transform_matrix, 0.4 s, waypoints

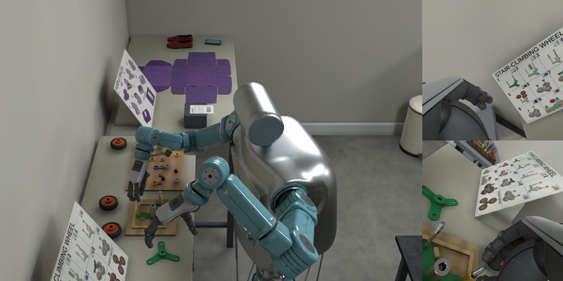R 468 -226 101, 4 5 -100, 64 77 6, 20, tips 15 30 124, 24 64 125, 6 66 125. L 464 327 423, 0 0 -100, -100 0 0, 96, tips 15 12 123, 21 -106 124, 4 -106 125. Base. Camera 668 1327 1437, -24 -78 -58, -96 29 0
right matrix: -0.767 0.640 0.043 0.468 0.641 0.766 0.046 -0.226 -0.004 0.063 -0.998 0.101; gripper: 0.020; thumb: 0.015 0.030 0.124; index: 0.024 0.064 0.125; middle: 0.006 0.066 0.125
left matrix: 0.000 -1.000 0.000 0.464 -1.000 0.000 0.000 0.327 0.000 0.000 -1.000 0.423; gripper: 0.096; thumb: 0.015 0.012 0.123; index: 0.021 -0.106 0.124; middle: 0.004 -0.106 0.125
base: 0.000 0.000 0.000

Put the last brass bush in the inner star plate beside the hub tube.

right matrix: -0.767 0.641 0.028 0.453 0.641 0.767 0.025 -0.279 -0.006 0.038 -0.999 0.156; gripper: 0.021; thumb: 0.015 0.029 0.124; middle: 0.007 0.065 0.125
left matrix: 0.000 -1.000 0.000 0.464 -1.000 0.000 -0.001 0.328 0.001 0.000 -1.000 0.423
